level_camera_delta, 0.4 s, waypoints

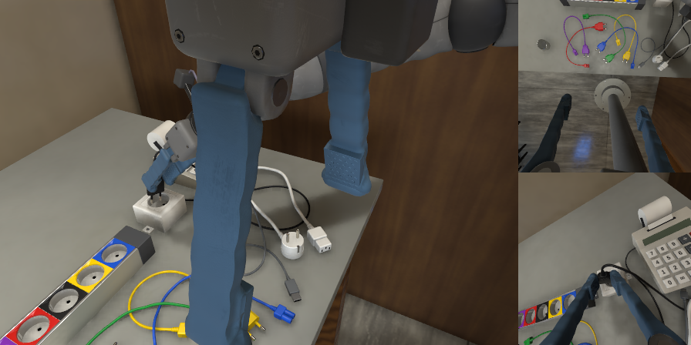R -184 393 516, -64 73 23, 57 26 78, 23. L 15 162 152, 0 100 0, 58 0 82, 124. Camera 1273, -2 60 80, 100 3 0

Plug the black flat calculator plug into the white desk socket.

R495503503527486493491 L500500500
